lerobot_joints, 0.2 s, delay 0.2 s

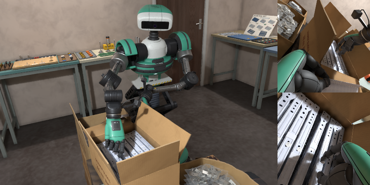R joints 77 40 -31 42 38 -80 -6, 643 -515 900, -27 -11 -96, 95 -18 -25, 6, tips 16 40 122, 21 80 125, 7 42 72, -10 39 65, -22 39 59. L joints 57 -11 -82 81 -18 -47 154, 447 -361 923, 15 -97 -21, -98 -18 11, 0, tips 15 -43 124, 17 -51 125, 7 -45 63, -10 -43 56, -22 -42 51. Torso joints 212. Base. Camera 1391 -742 1483, -83 38 -40, 44 90 -5
{"right_j1.pos": 76.8, "right_j2.pos": 39.9, "right_j3.pos": -30.8, "right_j4.pos": 41.9, "right_j5.pos": 37.7, "right_j6.pos": -79.9, "right_j7.pos": -6.1, "right_grip.pos": 7, "right_thumb_x.pos": 16.4, "right_thumb_y.pos": 39.5, "right_thumb_z.pos": 121.9, "right_index_x.pos": 21.2, "right_index_y.pos": 79.9, "right_index_z.pos": 125.3, "right_middle_x.pos": 6.6, "right_middle_y.pos": 42.0, "right_middle_z.pos": 72.4, "right_ring_x.pos": -9.7, "right_ring_y.pos": 39.5, "right_ring_z.pos": 65.1, "right_little_x.pos": -21.6, "right_little_y.pos": 39.1, "right_little_z.pos": 59.4, "left_j1.pos": 56.9, "left_j2.pos": -10.8, "left_j3.pos": -81.6, "left_j4.pos": 81.1, "left_j5.pos": -17.9, "left_j6.pos": -47.1, "left_j7.pos": 153.9, "left_grip.pos": 0, "left_thumb_x.pos": 15.3, "left_thumb_y.pos": -42.5, "left_thumb_z.pos": 123.9, "left_index_x.pos": 17.0, "left_index_y.pos": -51.3, "left_index_z.pos": 125.2, "left_middle_x.pos": 6.6, "left_middle_y.pos": -44.8, "left_middle_z.pos": 62.9, "left_ring_x.pos": -10.4, "left_ring_y.pos": -42.8, "left_ring_z.pos": 55.7, "left_little_x.pos": -22.1, "left_little_y.pos": -41.6, "left_little_z.pos": 50.7, "t1.pos": 211.9, "forward.pos": 0.0, "left.pos": 0.0, "turn_left.pos": 0.0}

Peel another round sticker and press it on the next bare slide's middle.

{"right_j1.pos": 76.8, "right_j2.pos": 39.9, "right_j3.pos": -30.8, "right_j4.pos": 41.9, "right_j5.pos": 37.7, "right_j6.pos": -79.9, "right_j7.pos": -6.1, "right_grip.pos": 0, "right_thumb_x.pos": 19.7, "right_thumb_y.pos": 56.9, "right_thumb_z.pos": 113.4, "right_index_x.pos": 21.2, "right_index_y.pos": 80.0, "right_index_z.pos": 125.3, "right_middle_x.pos": 6.6, "right_middle_y.pos": 42.0, "right_middle_z.pos": 72.3, "right_ring_x.pos": -9.7, "right_ring_y.pos": 39.5, "right_ring_z.pos": 65.2, "right_little_x.pos": -21.3, "right_little_y.pos": 39.1, "right_little_z.pos": 59.1, "left_j1.pos": 56.9, "left_j2.pos": -10.8, "left_j3.pos": -81.6, "left_j4.pos": 81.1, "left_j5.pos": -17.9, "left_j6.pos": -47.1, "left_j7.pos": 153.9, "left_grip.pos": 0, "left_thumb_x.pos": 17.6, "left_thumb_y.pos": -67.4, "left_thumb_z.pos": 112.0, "left_index_x.pos": 21.8, "left_index_y.pos": -25.0, "left_index_z.pos": 111.1, "left_middle_x.pos": 6.6, "left_middle_y.pos": -44.8, "left_middle_z.pos": 62.9, "left_ring_x.pos": -10.7, "left_ring_y.pos": -42.2, "left_ring_z.pos": 56.2, "left_little_x.pos": -21.5, "left_little_y.pos": -41.7, "left_little_z.pos": 51.5, "t1.pos": 211.9, "forward.pos": -0.1, "left.pos": 0.0, "turn_left.pos": 0.0}
